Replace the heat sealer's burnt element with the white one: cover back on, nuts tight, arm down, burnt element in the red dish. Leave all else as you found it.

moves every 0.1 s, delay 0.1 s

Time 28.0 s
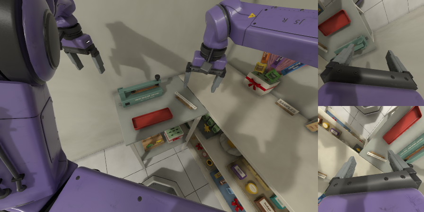C551 R539578336500600500403500524094e588522268 L428573357500600500403500524094e462509280 E514552

hold
R501500500
R503502502501501499500
R506505506504503498500
R511509510507506496500
R516512515510508495500
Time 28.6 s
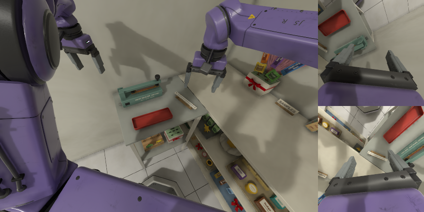C551 R540579337501600502403501526094e589523268 L428573357500600500403500524094e462509280 E514552

R520515519513510494500
R524518523516511493500e511505498
R526520527519512493500
R526521530523513495500
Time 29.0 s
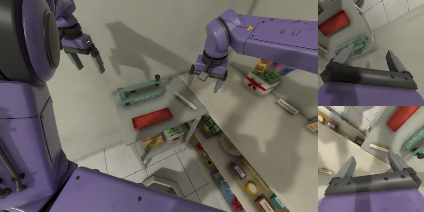C551 R546584343509598515407503537094e591523267 L428573357500600500403500524094e462509280 E514552

R525521531526512497500
R521521531528511500500
R514520530529509504500
R505519529531505508500e520510494
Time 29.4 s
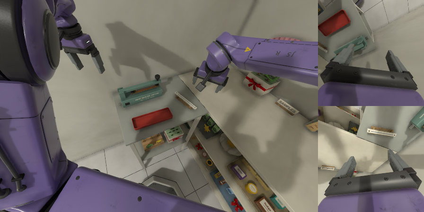C551 R554591353516590540413494548094e596525266 L428572357500600500403500524094e462509280 E514552

R495516528531498513500e519509493
R483512525530490515500e516507492
R474508522527481515500e511504493
R468504518523473511500e505500495
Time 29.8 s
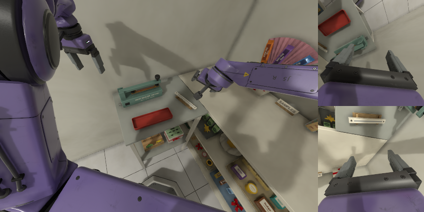C551 R553596362504574567414468541094e601528264 L428573357500600500403500524094e462509280 E514552

R465500513519467507500e499496497
R463496507516463502500e492490497
R464495500513460497500e485485497
R468494493510458491500
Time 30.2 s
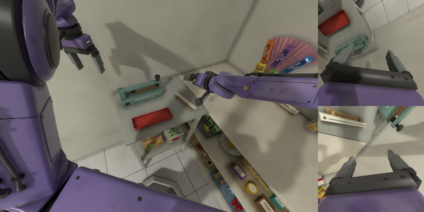C551 R542595366474558578410457502094e601528263 L428573357500600500403500524094e462509280 E514552

R475497485506457486500e472476496
R486501478502458482500e468475494
R499507471497461478500e467475493
R512512465492464475500e466477491
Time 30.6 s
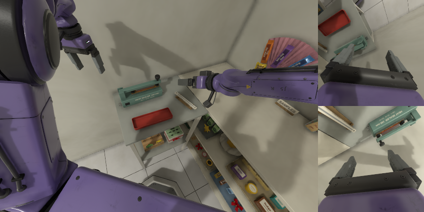C551 R534595362449558564414471458094e594521262 L428573357500600500403500524094e462509280 E514552

R526513462488468472500e466478490
R538513460485472471500
R549509460483477470500
R556504460482482470500
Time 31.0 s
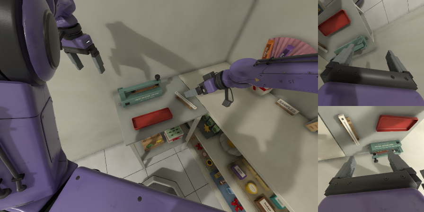C551 R542598351451579538427488433094e584514259 L428572357500600500403500524094e462509280 E514552

R560498462482486470500
R560493465483490471500
R557489468484493474500
R551487472486495477500
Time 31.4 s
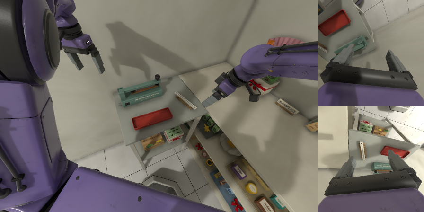C551 R560598339475595516436496423094e575509255 L428572357500600500403500524094e462509280 E514552

R544485476488497480500
R535487481490498484500
R525489486493499488500
R515493491495499493500
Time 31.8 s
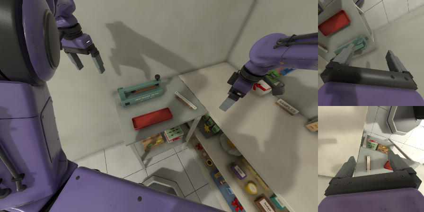C551 R574594332495600503438499422094e569507253 L428572357500600500403500524094e462509280 E514552

R508496495
hold
hold
hold
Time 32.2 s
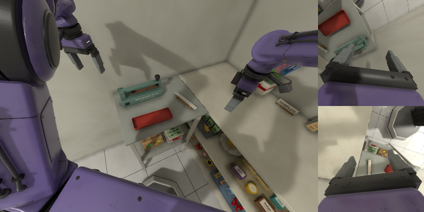C551 R577593330500600500438500421094e567507252 L428572357500600500403500524094e462509280 E514552

hold
B500500503
B500500510
B501500520
R499499501 B501500530
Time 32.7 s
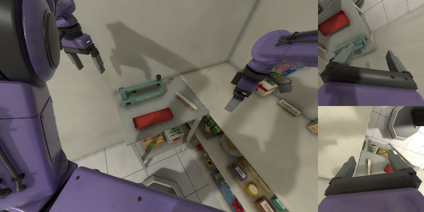C551 R577593330500600500438500421094e567507252 L428572357500600500403500524094e462509281 E514552

L498500500 B501500538
R498500501 B501500546
B502500554
R499500500 L499500499 B502500561
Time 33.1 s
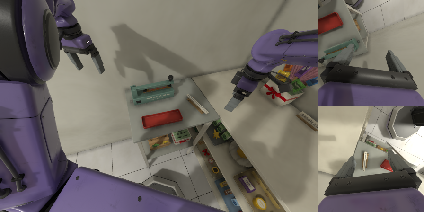C551 R577593330500600500438500421094e568507251 L428572356500600500403500524094e463509281 E514552

B502500567
B503500572
L499500499 B503500576
R499500500 B503500579
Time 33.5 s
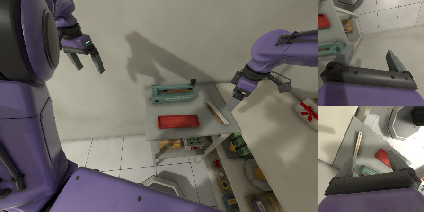C551 R577593330500600500438500421094e568507250 L428572356500600500403500524094e464509281 E514552

L499500499 B502500582
L499499499 B502500583
B503500583
B503500582
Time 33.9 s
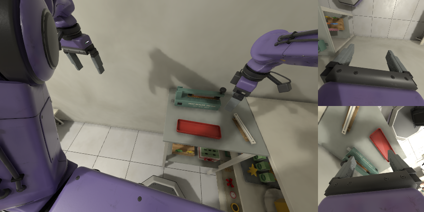C551 R577593330500600500438500421094e568507250 L427572356500600500403500524094e464509281 E514552

B503500580
B502500577
B502500572
B502500567
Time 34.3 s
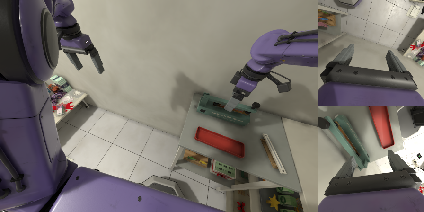C551 R577593330500600500438500421094e568507251 L427572356500600500403500524094e464508281 E514552

B503500561
L501500500 B502500554
R501500500 B502500546
L501500500 B501500538
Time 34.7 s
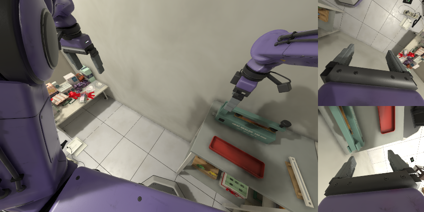C551 R577593330500600500438500421094e568507251 L427573356500600500403500524094e463508280 E514552

B501500529
R501500499 L502500500 B501500520
R502500499 B501500511
L503500501
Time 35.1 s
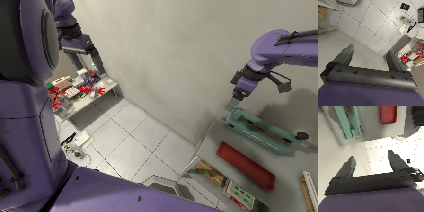C551 R577593330500600500438500421094e568507252 L428573356500600500403500524094e462509280 E514552

hold
L501499500
hold
hold
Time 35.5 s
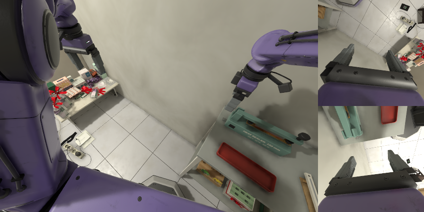C551 R577593330500600500438500421094e567507253 L428572357500600500403500524094e462509280 E514552

hold
E493500
E471500
E439500
E405500
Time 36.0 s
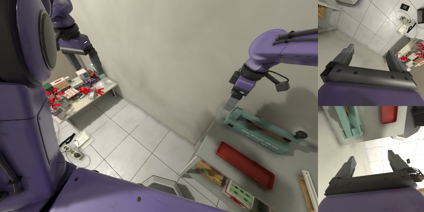C551 R574593332500600500441500419094e567507255 L424572354500600500402500521094e461509279 E513552

E377500
E361500
E359500
E370500
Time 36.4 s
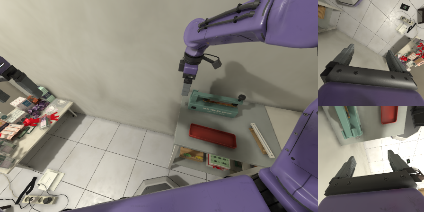C551 R522593355500600500483500401094e550507282 L378572308500600500403500476094e444509257 E486552

E394500
E429500
hold
hold
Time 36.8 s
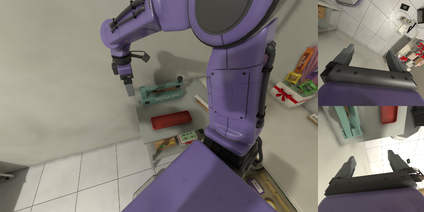C551 R462593350500600500531500405094e521507300 L357572241500600500426500433094e440509227 E458552

hold
hold
hold
hold
R502500501500500500462
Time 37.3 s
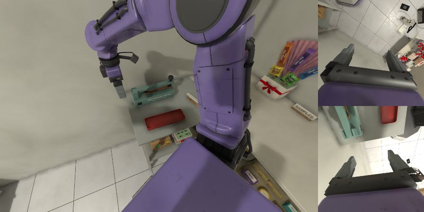C551 R456593348500600500537500407094e518507301 L357572233500600500430500429094e440509224 E455552

R512502509
R526503519
R542506531
R554507539
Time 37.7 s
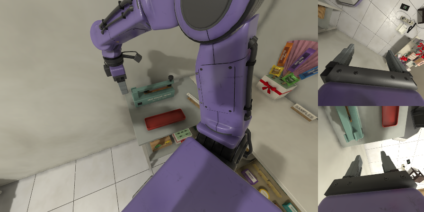C551 R460593352500600500537500407056e520507302 L357573234500600500430500429094e440509224 E455552

R562509544
R565509546
R566510547
R566510547
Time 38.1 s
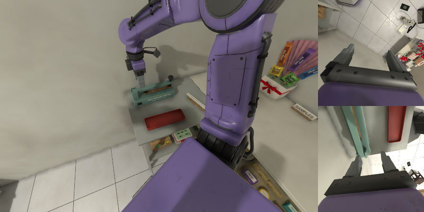C551 R479596365500600499537500407056e529506308 L357572233500600500430500429094e440509224 E455552

R566510547
R567510548
R567510548
R565513546
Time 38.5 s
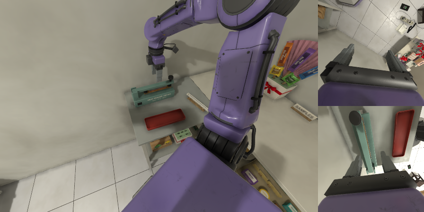C551 R499599380499600499537499407056e539509315 L357572233500600500430500429094e440509224 E455552

R554523538
R539534528
R523537517
R511534508
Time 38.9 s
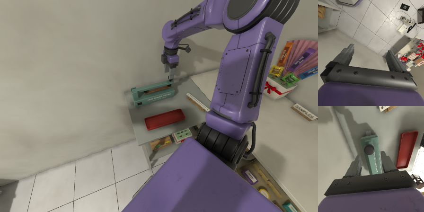C551 R515606392500600499537499407056e547514322 L357572233500600500430500429094e440509224 E455552

R504525503
R501517501
R500510500
hold
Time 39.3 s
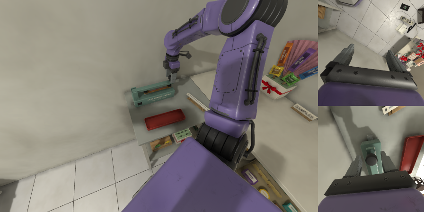C551 R517614393500600499537499407056e547517327 L357572233500600500430500429094e440509224 E455552

hold
hold
hold
R500500499500500500460
R501499499500500500460
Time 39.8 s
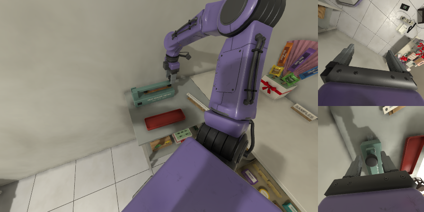C551 R517615393500600500537500407056e547518327 L357572233500600500430500429094e440509224 E455552

R500495498500500500460
R499489499501500500490
R498483499501500500490
R496474498501500500490
